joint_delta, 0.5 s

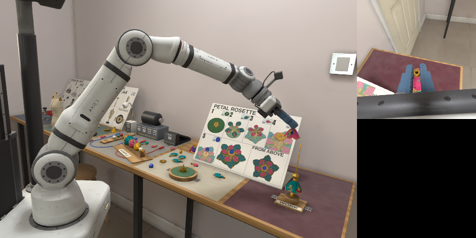R joints -17 28 81 -53 36 -109, 787 108 283, 76 -27 -60, -34 -94 0, 12. Torso joints 352. Base. Camera 385 -695 475, 3 97 -23, 100 -2 5

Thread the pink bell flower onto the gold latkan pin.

R517540460505485486496 B500500500
